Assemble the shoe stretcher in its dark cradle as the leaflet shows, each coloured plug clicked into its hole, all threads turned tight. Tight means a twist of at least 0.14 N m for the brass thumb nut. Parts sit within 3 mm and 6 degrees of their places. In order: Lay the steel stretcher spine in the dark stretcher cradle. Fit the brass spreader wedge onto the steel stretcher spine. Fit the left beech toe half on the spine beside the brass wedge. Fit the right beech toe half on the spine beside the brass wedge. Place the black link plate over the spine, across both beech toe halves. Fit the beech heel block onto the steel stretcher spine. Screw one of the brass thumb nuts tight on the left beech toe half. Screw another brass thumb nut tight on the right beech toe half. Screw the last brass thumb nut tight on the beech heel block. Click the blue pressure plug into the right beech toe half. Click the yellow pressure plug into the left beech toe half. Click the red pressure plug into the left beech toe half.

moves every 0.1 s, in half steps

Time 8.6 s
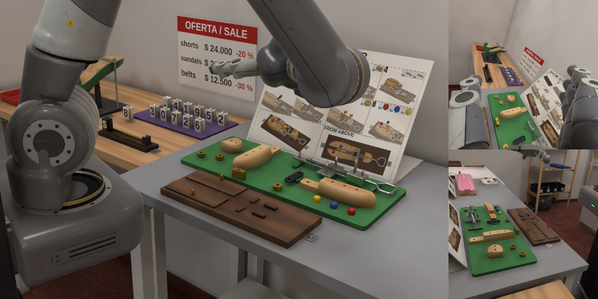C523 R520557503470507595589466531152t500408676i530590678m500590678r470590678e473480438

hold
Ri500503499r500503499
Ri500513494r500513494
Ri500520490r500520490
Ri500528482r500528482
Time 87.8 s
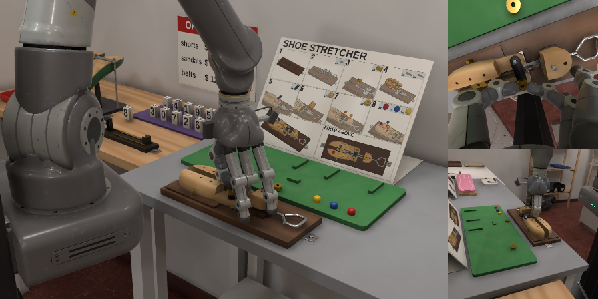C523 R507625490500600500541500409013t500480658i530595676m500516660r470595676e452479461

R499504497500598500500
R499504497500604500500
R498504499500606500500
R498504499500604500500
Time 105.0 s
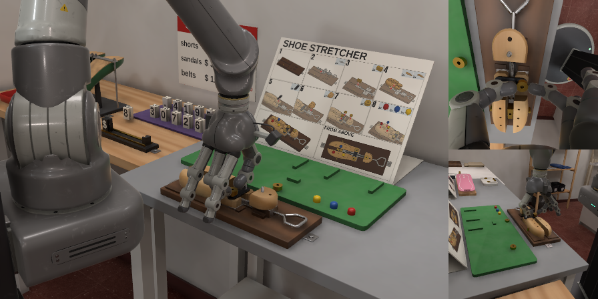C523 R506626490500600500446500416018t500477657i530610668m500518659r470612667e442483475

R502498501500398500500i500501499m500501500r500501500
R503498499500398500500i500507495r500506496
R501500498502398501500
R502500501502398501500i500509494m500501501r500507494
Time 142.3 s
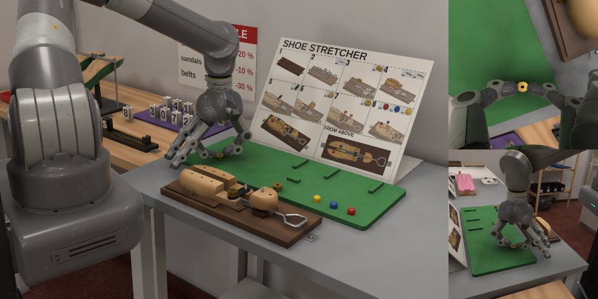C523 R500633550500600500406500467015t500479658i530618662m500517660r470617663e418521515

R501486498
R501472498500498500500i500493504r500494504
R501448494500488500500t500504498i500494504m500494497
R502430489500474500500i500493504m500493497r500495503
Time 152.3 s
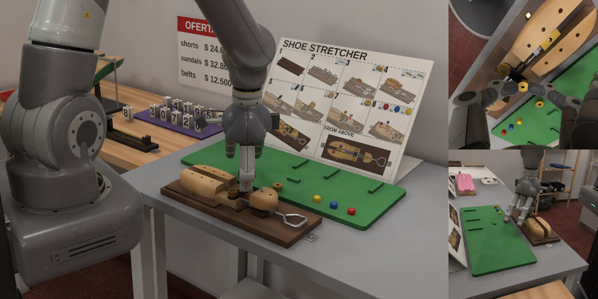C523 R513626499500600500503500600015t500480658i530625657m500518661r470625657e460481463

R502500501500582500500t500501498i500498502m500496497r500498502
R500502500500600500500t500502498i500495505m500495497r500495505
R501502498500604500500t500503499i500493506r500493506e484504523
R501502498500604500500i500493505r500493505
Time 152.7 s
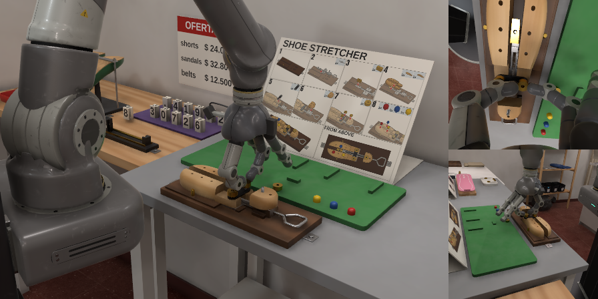C523 R514626499500600500567500574014t500480657i530621660m500517659r470621661e458481467

R501502498500604500500i500494504r500494504
R501502498500604500500i500494504r500494504
R499502497500602500500i500492505r500492505
R499502497500602500500
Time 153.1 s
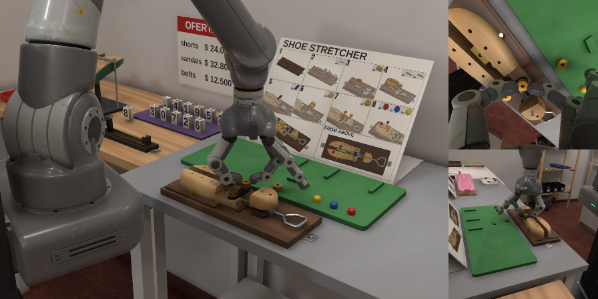C523 R514626499500600500600500504014t500480657i530613666m500517659r470613666e454482471

R499502497500596500500e479508527
R499502497500558500500
R499502497500520500500
hold
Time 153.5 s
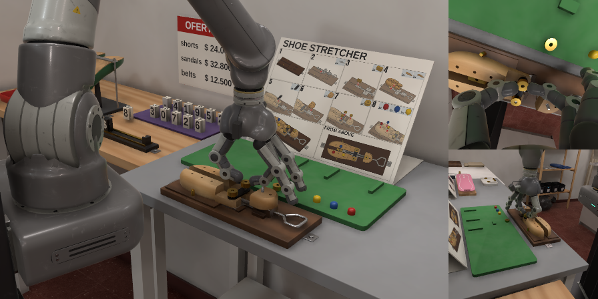C523 R514626498500600500591500458014t500480658i530609668m500517659r470609668e452484474

hold
R500500500500500500500
hold
hold
hold
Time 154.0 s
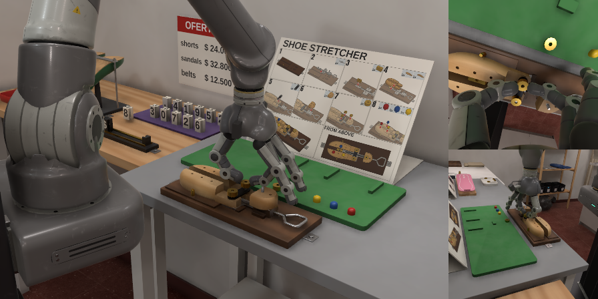C523 R514625498500600500591500458014t500480658i530609668m500517660r470609668e451484474

R501502498500496500500i500499501m500496499r500499501
R501502498500486500500t500501500m500498500
R501502498500454500500t500499500i500501500m500501500r500501500
R501502498500418500500t500498500i500500499m500502500r500500499
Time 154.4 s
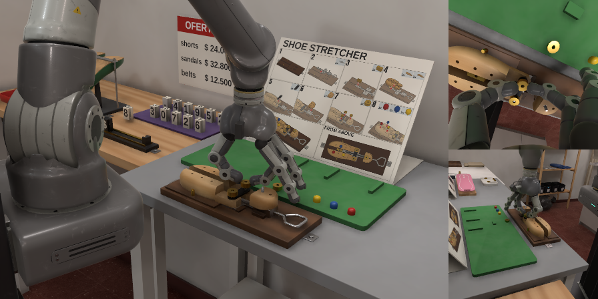C523 R514626499500600500596500473014t500480658i530608669m500517660r470608669e453483473

R501502498500400500500m500503500
R500502500500396500500t500498500
R500500500500396500500i500501500r500501500
R499500502500398500500
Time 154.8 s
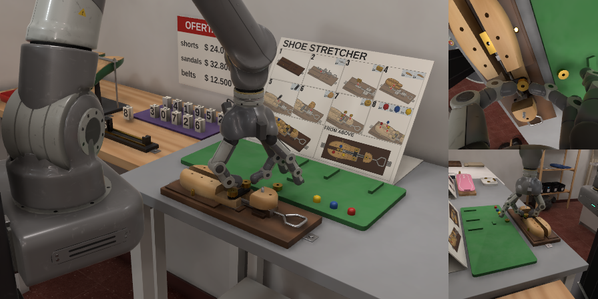C523 R514626498500600500587500549019t500477658i530608668m500520660r470608668e457482468

R499500502500398500500i500506497r500506497
R499500502500396500500i500510493r500510493
R500500500500396500500i500512492m500501500r500512492
R500500500500404500500t500504500i500511491m500496500r500512491e507498493
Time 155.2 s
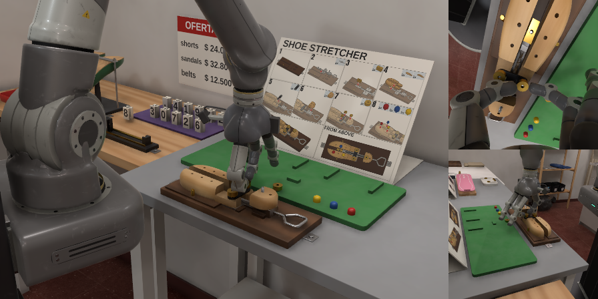C523 R514626499500600500525500597020t500477658i530617663m500520660r470617663e460481464

R498498499500444500500t500505500i500507494
R499500502500492500500m500495500r500503497
R500500500500544500500t500499500m500499500
R502500501500582500500t500501499i500498502m500497498r500499501
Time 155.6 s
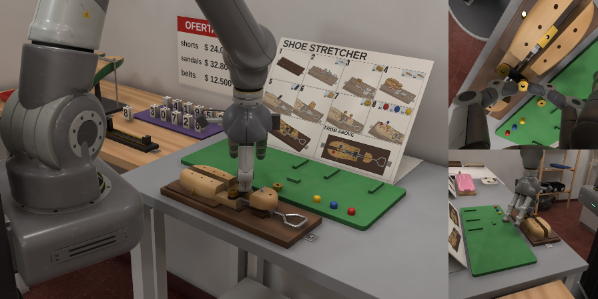C523 R514626499500600500515500599015t500480658i530624657m500518660r470622659e460481464

R500502500500600500500i500495505m500496497r500498502
R501502498500602500500t500503499i500493506m500495498r500497503
R501502498500602500500i500492506r500496504
R501502498500604500500m500496499r500496503
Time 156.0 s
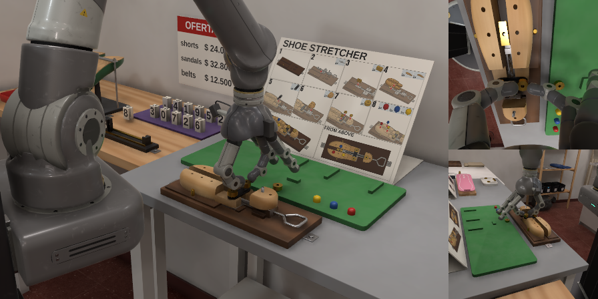C523 R514626499500600500580500560014t500479658i530617663m500517659r470619662e458482467

R501502498500604500500t500503499i500493505r500497502
R501502498500602500500i500493505r500498502e480508525
R499502497500602500500
R499502497500596500500t500502499i500497502m500497499
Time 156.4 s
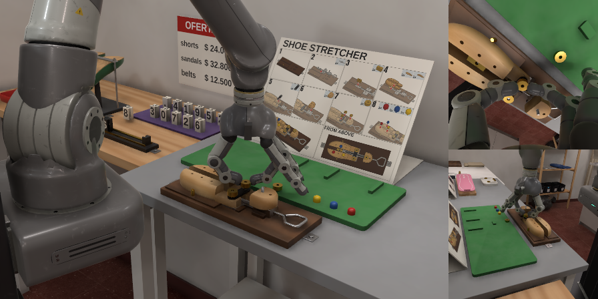C523 R514626498500600500599500485014t500479658i530610668m500517660r470614666e453483472

R501502498500558500500t500501500i500502499m500499500r500499500
R501502498500508500500t500499500i500504497m500501500r500499501
R501502498500456500500t500498500m500502500r500498501
R501502498500418500500m500502500r500497503
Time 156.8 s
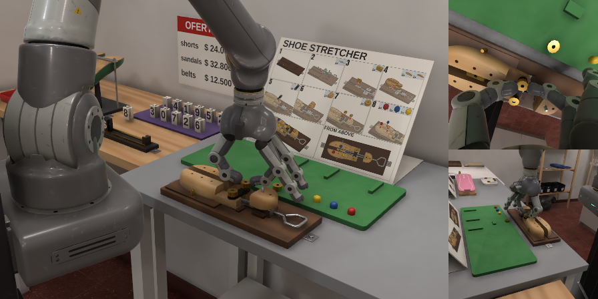C523 R514626498500600500597500474016t500479658i530612667m500517660r470615666e453483473

R500500500500400500500t500498500r500499501
R499500502500396500500
R499500502500396500500
R499500502500398500500
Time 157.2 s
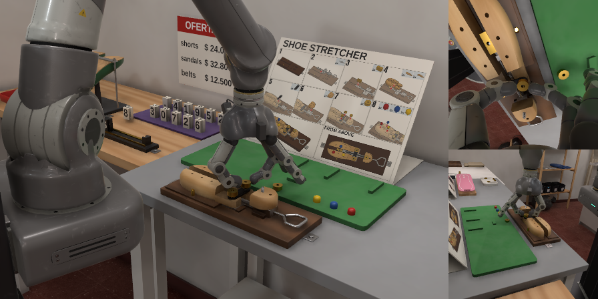C523 R514626498500600500587500549019t500477658i530613666m500519660r470613667e457482468

R500498500500398500500e510496487
R500500500500396500500
R499500502500396500500
R500500500500406500500t500505500i500512491m500496500r500511490
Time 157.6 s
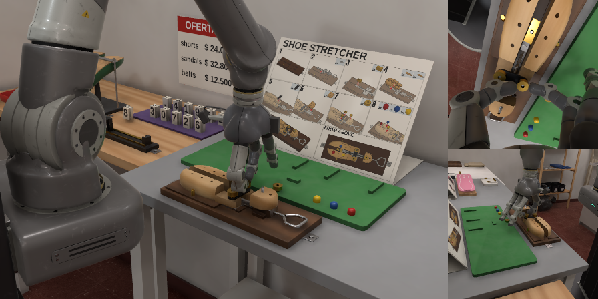C523 R514626499500600500525500597019t500477658i530613666m500519660r470613667e460481464

R500500500500444500500t500506500
R500500500500490500500
R500500500500542500500t500501499i500502498m500498499r500504497
R500502500500584500500t500502498i500497502m500496497r500497503
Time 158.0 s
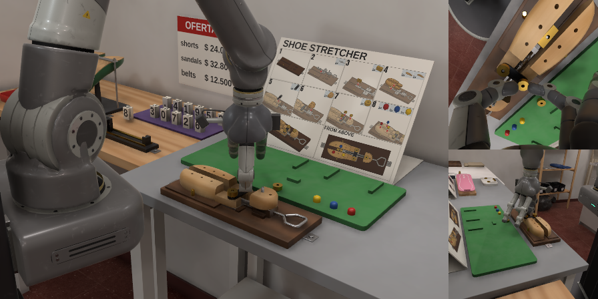C523 R514626499500600500514500599015t500480658i530624657m500518660r470624657e460481464

R500502500500600500500i500495505r500494505
R501500498500604500500t500503499i500492506m500495498r500493506
R501500498500604500500i500492506r500492506e484506523
R501502498500604500500i500492506r500492506
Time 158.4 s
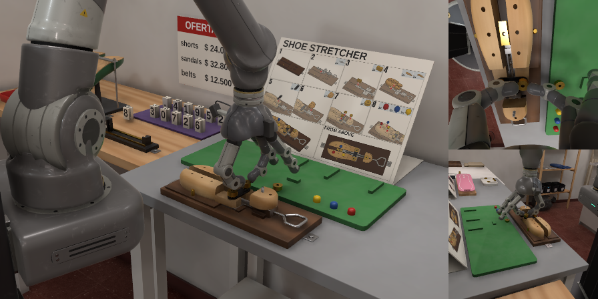C523 R514626498500600500580500560014t500480657i530616663m500517659r470617663e457482467

R501502498500604500500i500493505
R501502498500602500500i500494504r500495504
R501502498500602500500
R501502498500594500500t500502499i500498501m500497499
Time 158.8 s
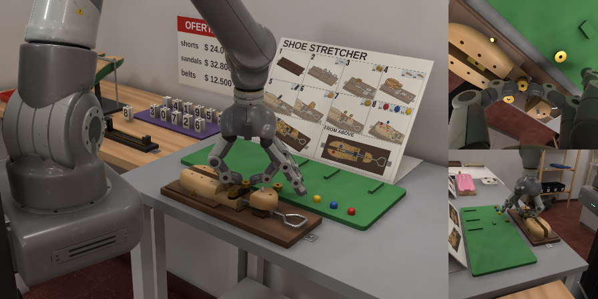C523 R514626498500600500599500485014t500480658i530609668m500517659r470611668e454483472

R501502498500556500500t500501500i500501499m500499500r500500499e486506519
R501502498500510500500t500499500i500502499m500501500r500502498
R500502500500458500500t500498500m500503500
R500502500500418500500i500502499
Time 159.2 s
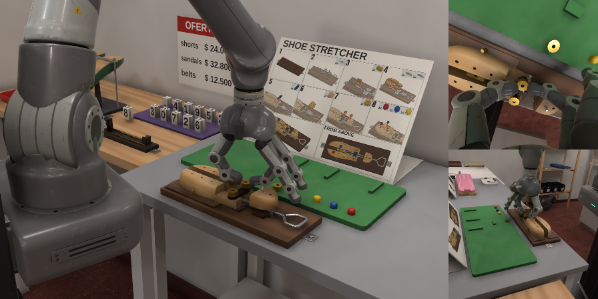C523 R514626498500600500596500473015t500479658i530611668m500517659r470611667e453483473

R500502500500400500500t500498500
R502500501500396500500
R502500501500396500500
R499500502500396500500i500504497r500504497
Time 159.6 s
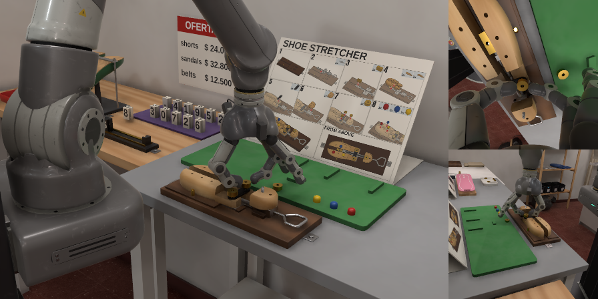C523 R514626499500600500587500549019t500477658i530611667m500519659r470612667e457482468

R497498501500396500500i500507495m500501500r500507495
R498498499500398500500
R500500500500398500500i500506496r500506496
R500502500500404500500i500505496r500505496
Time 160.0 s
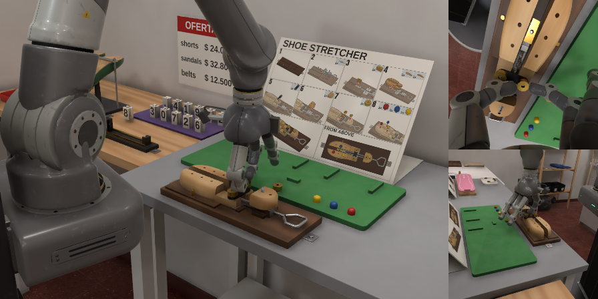C523 R514626499500600500525500597020t500477658i530619662m500520659r470619662e460481464

R500500500500442500500i500505496r500505496
R500498500500482500500i500503497r500503497
Ri500504496r500504496
Rr500503497
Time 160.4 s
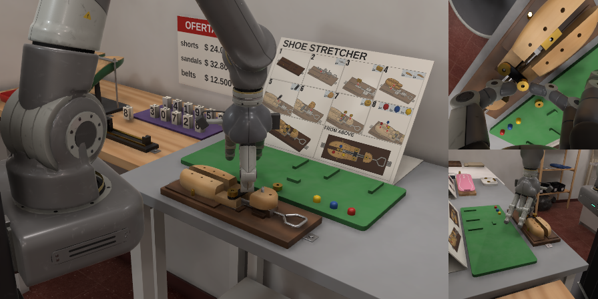C523 R514626499500600500499500600020t500477658i530621660m500520659r470621660e461481463

Rt500504500m500497500
Rt500505500m500496500
R499502502500510500500e496502510
R499502502500546500500t500499500m500500501e492502514
R499502502500582500500t500501499i500503497m500497499r500502498
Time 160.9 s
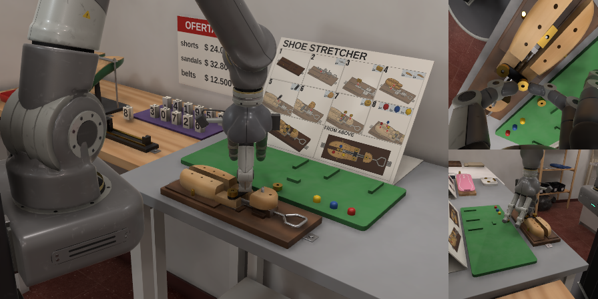C523 R514626499500600500515500599016t500479658i530620661m500518660r470621660e460481464

R500502500500600500500t500502498i500500499m500496498r500499501
R503500499500604500500t500503499i500498502m500495498r500497502
R501500498500602500500t500503499i500498502r500497502
R501502498500602500500r500497502e484506523
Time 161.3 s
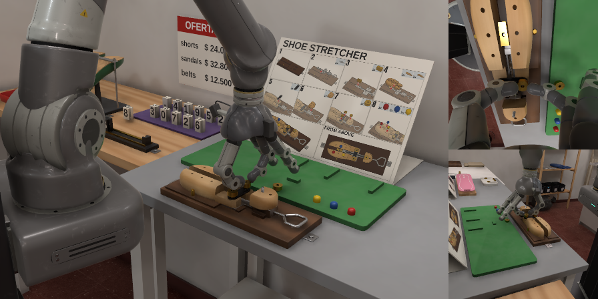C523 R514626499500600500580500560014t500479657i530616664m500517659r470618663e458482467

R501502498500604500500i500499500r500494504
R501502498500604500500t500503499r500493505
R499502497500604500500i500499501r500493505
R499502497500596500500i500498502m500497499r500496502
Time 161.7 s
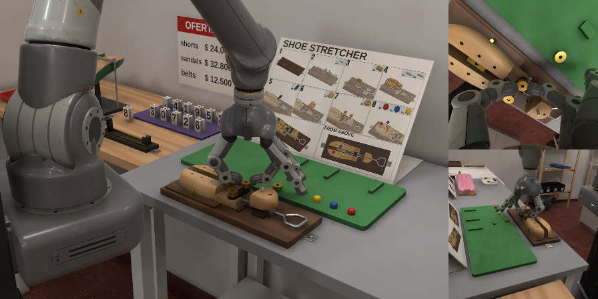C523 R514626498500600500599500484014t500479658i530615665m500517659r470611667e454483472

R499502497500556500500t500501500i500499501m500499500r500502499
R501502498500508500500t500499500i500499500m500501500r500505497
R500502500500456500500t500498500i500502499m500502500
R500502500500418500500t500498500i500502498
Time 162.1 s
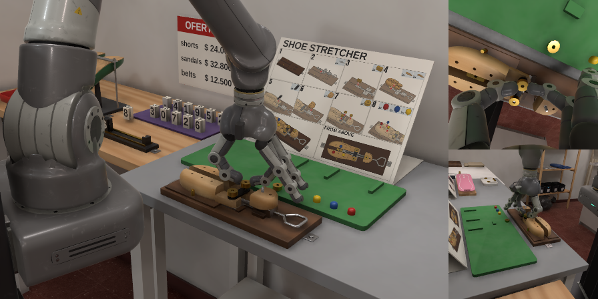C523 R514626498500600500596500474016t500479658i530612668m500518659r470615665e454483472

R500502500500400500500e515496483
R499500502500396500500t500499500i500502499m500501500
R499498502500396500500
R500498500500398500500
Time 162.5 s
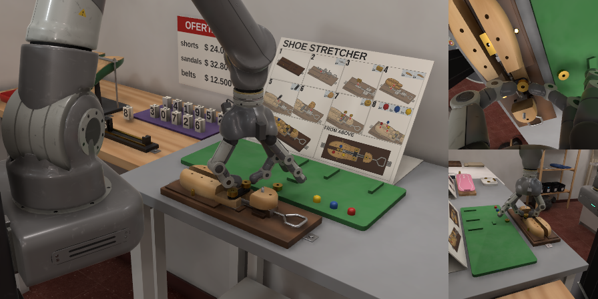C523 R514626499500600500587500549019t500477658i530616665m500519659r470615665e457482468

R500500500500398500500i500503497m500501500r500504497
R499500502500398500500i500506495r500506495
R499500502500398500500r500506495
R500500500500404500500t500505500i500507494m500496500r500506494
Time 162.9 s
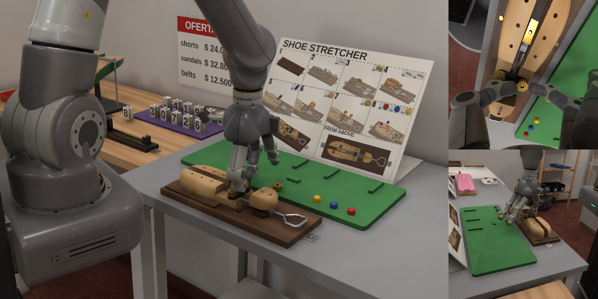C523 R514626499500600500526500596019t500477658i530620661m500520660r470619662e460481464

R500500500500442500500
R500500500500492500500t500502500r500506495
R502500501500544500500i500501499m500499499
R502502501500582500500t500502498i500496503m500496497r500502498e488502519
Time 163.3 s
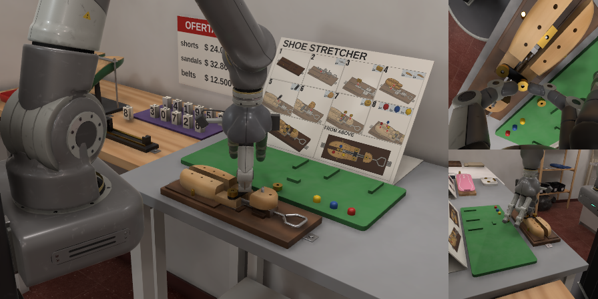C523 R514626499500600500515500599015t500479658i530624657m500518660r470622660e461481463

R500502500500598500500i500493506m500497498r500498502
R500500500500604500500t500503499i500492506m500497499r500495504
R501500498500604500500i500492506r500496503
R501502498500604500500i500492506
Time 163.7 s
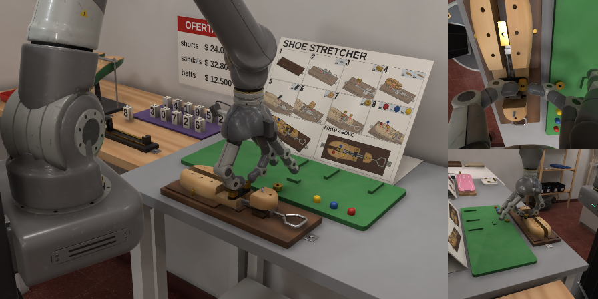C523 R514626499500600500580500560014t500479657i530616664m500517659r470617663e458482467

R501502498500604500500i500494504r500496503
R501502498500602500500i500494504r500495503e481506526
R501502498500602500500t500503499r500495503
R499502497500596500500t500502499i500499501r500498501
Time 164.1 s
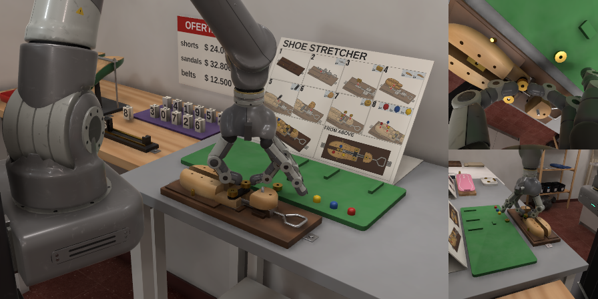C523 R514626498500600500599500485014t500479658i530609668m500517659r470612667e454483472

R501502498500558500500t500501500i500501499m500499500r500502499
R500502500500508500500t500499500i500502499m500501500r500504498
R500502500500456500500t500498500m500502500
R500502500500418500500
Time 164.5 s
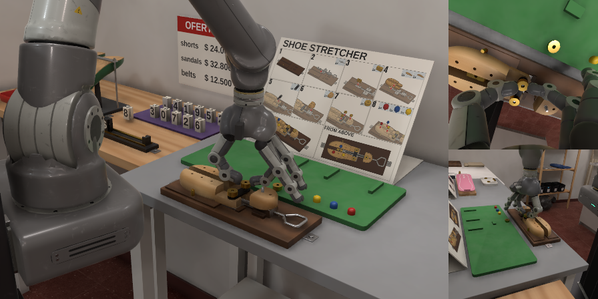C523 R514626498500600500596500473016t500479658i530611668m500518659r470616665e454483473

R502500501500400500500
R499500502500396500500t500499500m500501500
R499500502500396500500r500500499
R500500500500396500500i500502499r500501499
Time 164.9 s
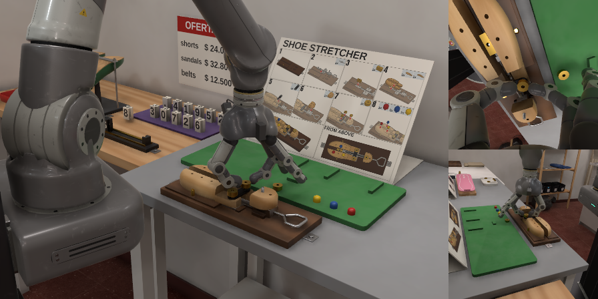C523 R514626499500600500587500549018t500477658i530611668m500519659r470615665e458482468

R500498500500398500500i500507495r500505496e510498487
R500500500500398500500i500508494r500508493
R497500501500398500500i500507494m500501500r500509492
R500500500500404500500t500504500i500509493m500497501r500508493
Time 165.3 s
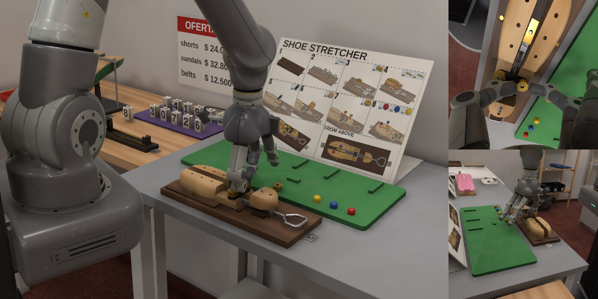C523 R514626499500600500526500597019t500477658i530618662m500519659r470617664e460481464

R500500500500444500500t500505500m500496501
R500500500500492500500
R500500500500542500500t500501499i500501499m500499499
R502502501500582500500t500502498i500497502m500497497r500501499
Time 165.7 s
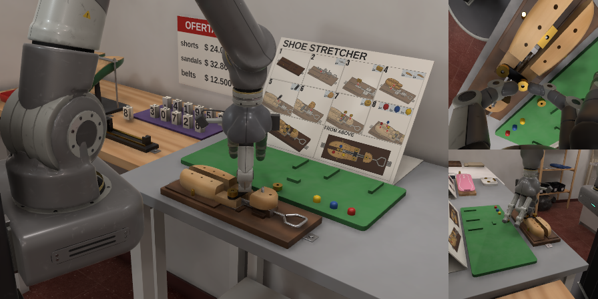C523 R514626499500600500515500599015t500480658i530625657m500518660r470622659e461481464

R502502501500600500500i500494505m500496497r500498502
R500500500500604500500t500503499i500493506r500496503
R500500500500604500500i500492506m500497499r500496503e484506523
R501502498500604500500i500492506r500496503
